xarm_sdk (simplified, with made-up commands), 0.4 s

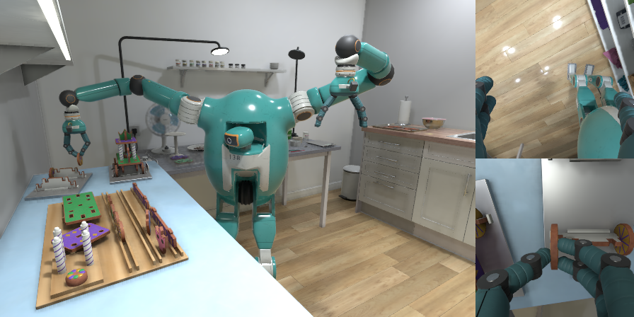R 70 -740 132, 0 3 -100, 35 -94 -3, 4, tips 0 -11 145, 12 10 146, -12 9 147. L 316 313 299, 0 0 -100, 0 -100 0, 126, tips 0 75 145, 12 -74 147, -12 -74 147. Base. Camera 1250 3 414, -97 -3 -25, -3 100 0
right.set_servo_cartesian([69.6, -740.4, 132.2, -178.6, -0.4, 20.4])
right.set_gripper_position(25)
right.move_thumb(0.0, -11.1, 145.4)
right.move_index(11.5, 10.3, 146.3)
right.move_middle(-11.5, 9.0, 146.7)
left.set_servo_cartesian([316.1, 313.5, 299.2, 179.9, -0.1, 0.1])
left.set_gripper_position(850)
left.move_thumb(0.0, 75.1, 145.4)
left.move_index(11.5, -74.0, 146.6)
left.move_middle(-11.5, -74.0, 146.6)
base.move(0.0, 0.0, 0.0)

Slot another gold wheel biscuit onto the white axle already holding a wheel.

right.set_servo_cartesian([58.1, -752.5, 107.1, -178.8, 0.1, 19.4])
right.set_gripper_position(0)
right.move_thumb(0.0, -4.3, 142.7)
right.move_index(11.5, 5.3, 144.5)
right.move_middle(-11.5, 2.2, 143.9)
left.set_servo_cartesian([316.6, 313.4, 299.0, 179.9, -0.1, 0.1])
